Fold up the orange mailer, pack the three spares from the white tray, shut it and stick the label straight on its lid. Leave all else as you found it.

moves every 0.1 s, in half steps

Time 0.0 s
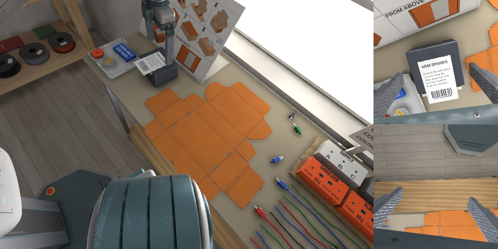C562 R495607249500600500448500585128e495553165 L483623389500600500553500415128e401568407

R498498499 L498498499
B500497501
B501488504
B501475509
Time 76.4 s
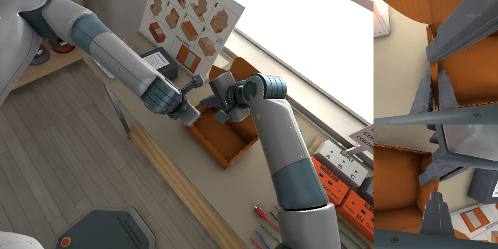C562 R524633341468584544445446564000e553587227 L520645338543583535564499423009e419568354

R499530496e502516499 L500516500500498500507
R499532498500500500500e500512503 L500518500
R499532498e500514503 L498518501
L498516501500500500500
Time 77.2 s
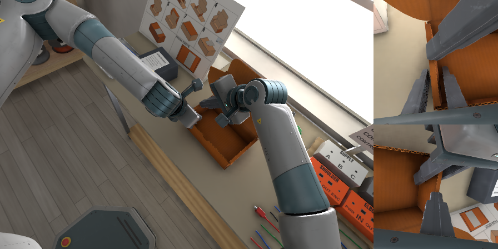C562 R524634341466582546446443563000e554589226 L520648338543583536564500423026e420570355

R499508498 L500478500
R499492498
R499480498
R499472498
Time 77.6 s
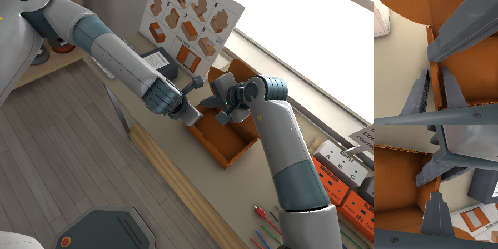C562 R524633341467584544446445564000e553587227 L520646339543583536564500423026e419568354

R498472497
R498482494
hold
L499500498
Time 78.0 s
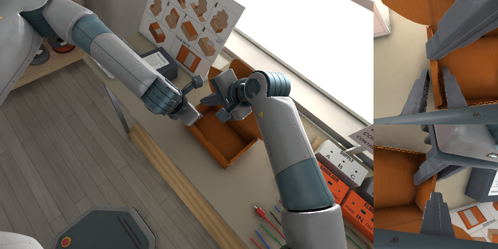C562 R524630341468584544445445564000e553585227 L520645338543583536564500423026e419568354

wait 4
L498498497
R500498497
hold
hold
R514486479 L498484494
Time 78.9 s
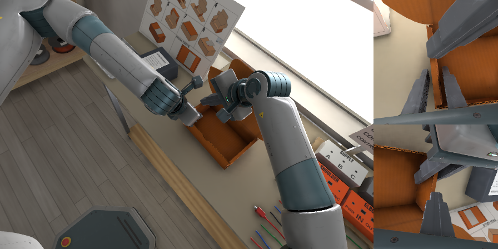C562 R524630341468584544445446564000e553585227 L520646338543583536564500423026e419568354

R529474459499502498500 L497466490
R544468424501504494500 L497446490500502500500
R548470396500508490500 L498434491e490462490
R554474378492520493500 L494426492
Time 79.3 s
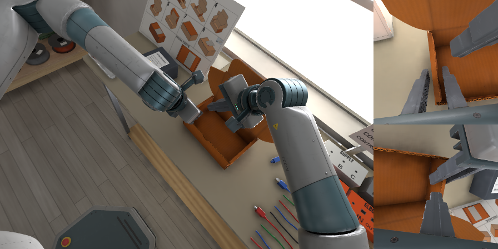C562 R530626331471585545445447565000e559583216 L519639337543583536563500423026e418564354

R557474376486538501500e539464392 L485424494500504503503
R560476386477556510500e528458406 L458428515501520517500
R559478397474570518500e519458418 L430436543502540534505
R558476406471580525500e512460432 L408452573502558542500
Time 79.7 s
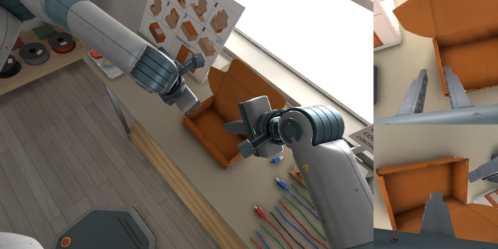C562 R540622311480588543468453582000e564576199 L514627339540586532556506417033e410557353

R562474410472586530500e509464434 L399470588501568540506
R568464412475586536500e507468435 L397484595499572534500
R577456413475586540500 L396488598498574530506
R584446413476584547500 L398490599497576528500
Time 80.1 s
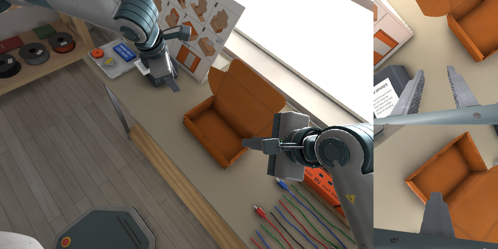C562 R552617297483591538521465591000e566570186 L497623355531594518516513402045e392559357

R588442415477582551500 L398490599497576525506
R592440417478580553500 L398492599496576524500
R587440420477576551500 L398490599495576519506e456530509
R562456440481554538500 L396490598492578516500e469524506
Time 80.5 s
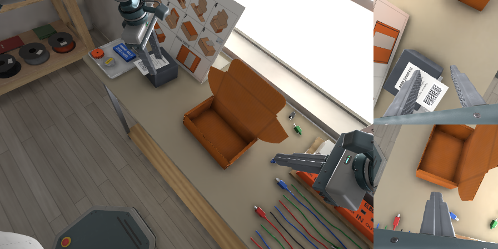C562 R567607283474589537568490573000e567568177 L480621372522598503471509405057e381566360

R532474467 L396490598490576513503e481522505
L396496601490566510500e489522506
R500498497498502501500 L398504604492552506500e492524506
L403512606495534504500e491522505
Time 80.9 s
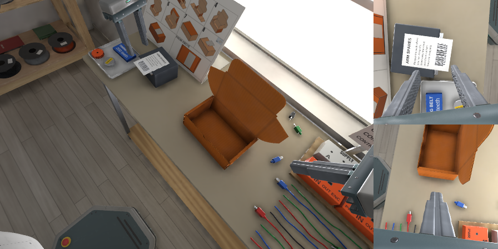C562 R571604279470588536577500564000e567567176 L463621389515598489436501423060e376569361

L404520607500518503500e491522505
L407526607e497520505
L410528605e501518504
L433520576
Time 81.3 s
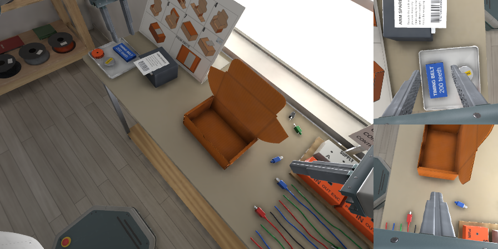C562 R571604279470588536577500564000e567567176 L447625408513598487430500429060e374573362

L464510541
R500498497
L498498501
hold
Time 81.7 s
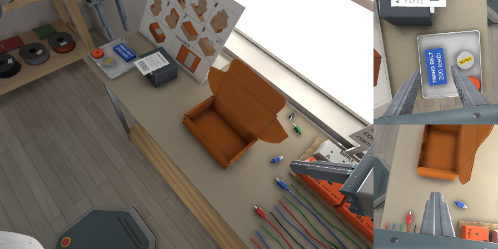C562 R571604279470588536577500564000e567567176 L442626413513598487430500428060e374574362

hold
hold
L500498497500502500500
hold
L502496496
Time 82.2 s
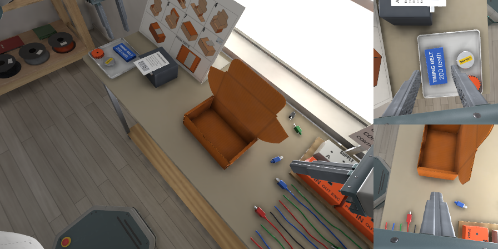C562 R571604279470588536577500564000e567567176 L443626413513598488430500429060e374574362

hold
hold
hold
L498534497
L498570497
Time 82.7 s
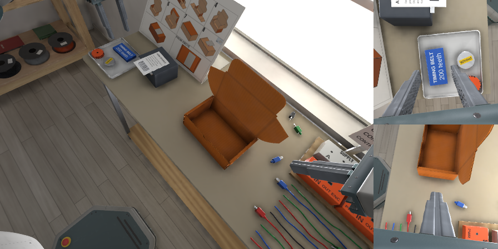C562 R571604279470588536577500564000e567567176 L443627413513598488430500429060e374574362

L498594497
L498592497
L498576497e499528506
L498562497
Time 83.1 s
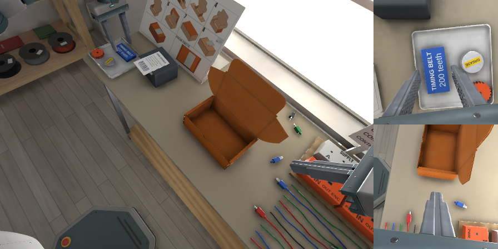C562 R571604279470588536577500564000e567567176 L442643413512598487429500429060e372581363

L500544497
L500530497
L500516497
L500504497500500500492
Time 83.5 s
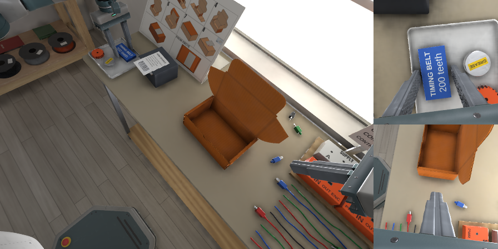C562 R571604279470588536577500564000e567567176 L442649413512598487430500429060e371583363

hold
L499496496500500500492
hold
L500498497500500500492
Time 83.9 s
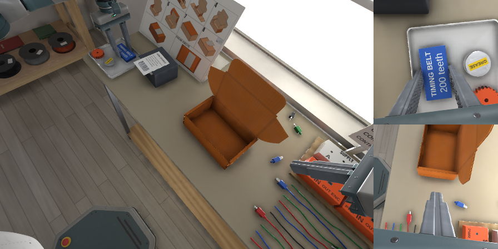C562 R571604279470588536577500564000e567567176 L442649413512598487430500429049e371583363

hold
L500490497502500499492
L500450497
L499402496
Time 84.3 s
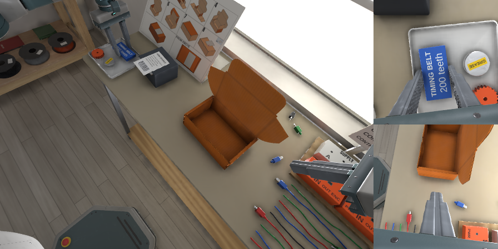C562 R571604279470588536577500564000e567567176 L443646413513598488430500429048e371583363

L509368485501494502500
L522366470500488503500e531440494
L550396445501474504500e527446492
L573432422501462504500e525456493
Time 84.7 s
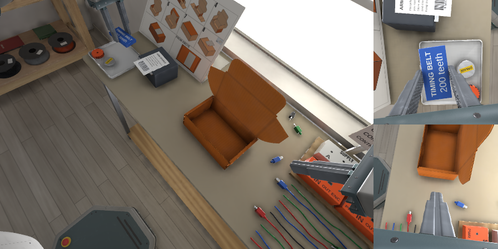C562 R571604279470588536577500564000e567567176 L448626408513599490437500423048e373574362

L591466402501452504500e527472496
L597484394500448503500e534480498
L598494392500448503500e542480498
L599498390500448503500e550476496
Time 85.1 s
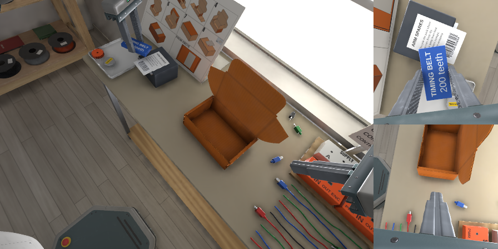C562 R571604279470588536577500564000e567567176 L464623391512599495462500407048e377569361

L599498390500448500500e560476496
L601496389500446500500e568472492
L601496389500446500500e575472489
L599498390500446500500e586470486
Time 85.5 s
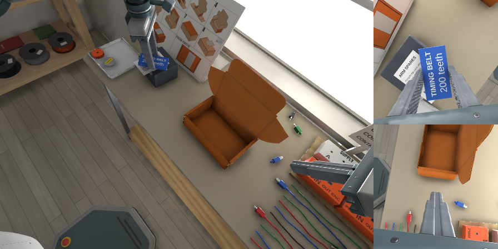C562 R571604279470588536577500564000e567567176 L481623373513599499492500400048e387564360

L599498393502446499500e590472482
L599498393500448497500e595468475
L599498393500448497500e603466469
L601498392499448496500e607466464
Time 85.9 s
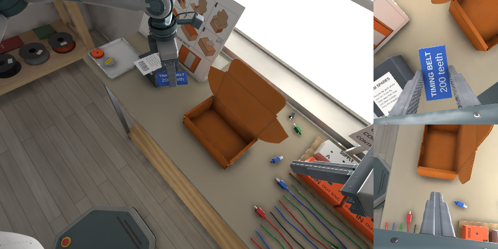C562 R571604279470588536577500564000e567567176 L498623355513599504523501403048e402558356

L601496392501446494500
L598498392501446494500
L599498393501450494500
L602500396501456494500e618480437
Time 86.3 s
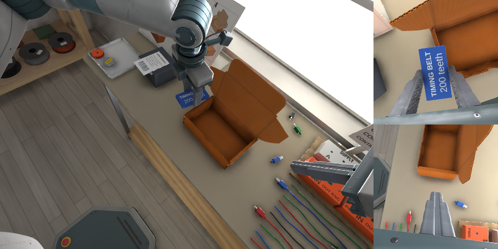C562 R571604278470588536577500564000e567567176 L515623337513599509551501414048e420553348

L605502401501464494500e620486430
L609506403502474496500e623494423
L613506408500486497500e623508420
L612512413e620520420
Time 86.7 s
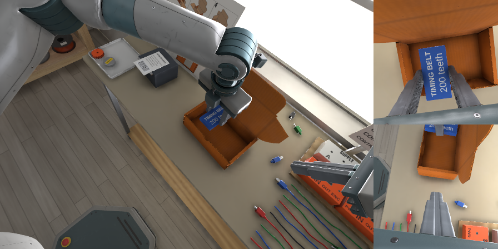C562 R571604278470588536577500564000e567567176 L534624321513599511563501423048e440551336

L600526423e606532428
L580538434500500497500e586538442
L548534457e555532464
L522518480e529520482
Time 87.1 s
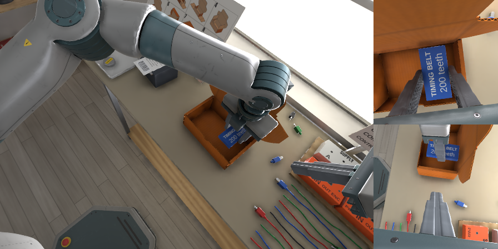C562 R572604278470588536577500564000e567567176 L548630311513599511564500423048e456555325

hold
hold
hold
hold
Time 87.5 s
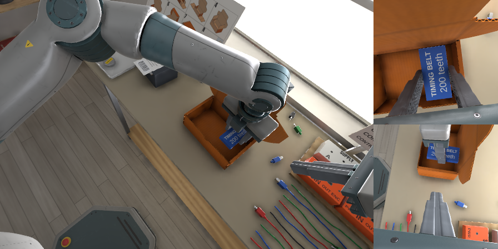C562 R571604278470588536577500564000e567567176 L548630310514598511564500423048e456556324

hold
L496498501
L494498502
hold
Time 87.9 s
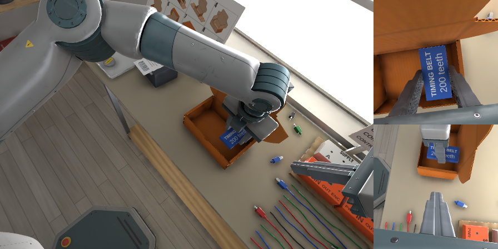C562 R572604278470588536577500564000e567567176 L548630311514598511564500423048e456556325

L494498502
hold
hold
hold
L497528500500500500490
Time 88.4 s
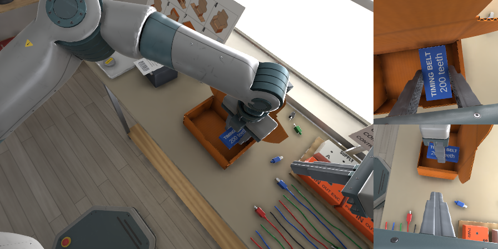C562 R572604278470588536577500564000e567567176 L548630311514598511564500423048e456556325

L496558501
L496582501
L497582502e515546509
L497572500e514538504
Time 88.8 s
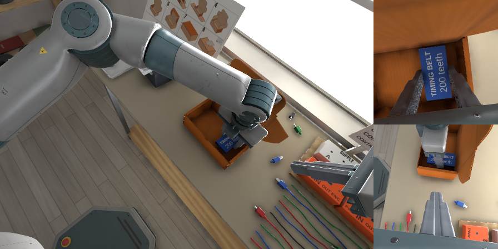C562 R572604279470588536577500564000e567567176 L548643311513599511564500423048e457562327

L496556498
L496532498
L497514500500500500510
L497502500500500500509
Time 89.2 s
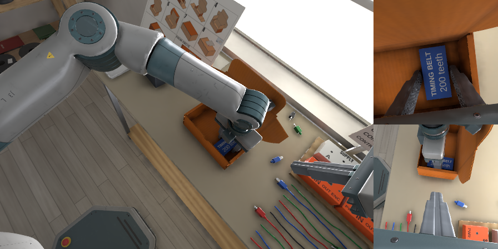C562 R571604278470588536577500564000e567567176 L548649311513598511564500423058e458565327

hold
L497498500
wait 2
L496490501
L496448501
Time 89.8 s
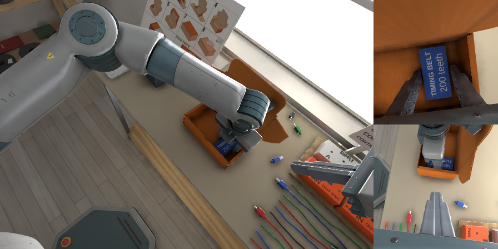C562 R572604278470588536577500564000e567567176 L548649311513599511563500423057e458565327

L494398502
L485362507e477436490
L466358515e463430499
L432390534e434438527
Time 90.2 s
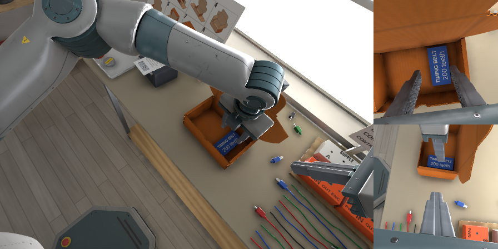C562 R571604278470588536577500564000e567567176 L545628312514598511563500423057e454555326

L399430552e408456555
L375466571e386474575
L366486579500502500500e377488580
L364496583498504501500e374498577
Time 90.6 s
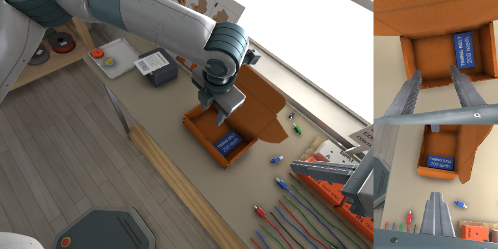C562 R571604279470588536577500564000e567567176 L525621324514598511563500422057e436548337

L368500585498508501500e374506572
L369502586498510501500e371514566
R497498500 L369502589500512503500e371520559
L370502590500512503500e369526550
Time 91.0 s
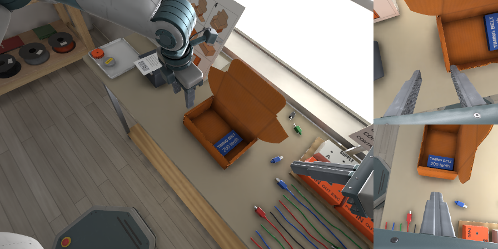C562 R571604278470588536577500564000e567567175 L503622339515598510558499419057e413549349

L370500590500510503503e371530544
L372500589501510502500e371534536
L372500589500510500500e370536529
L372500589500512500500e374538521
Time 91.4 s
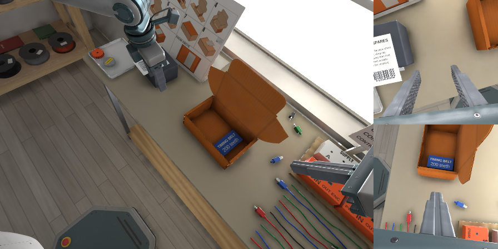C562 R571604279470588536577500564000e567567176 L482622354516598509553499415060e389554356

L372500589501512502500e376540514
L372500589501512502500e381542508
L373500588501512502500e387546503
L373500588500510503500e391548497
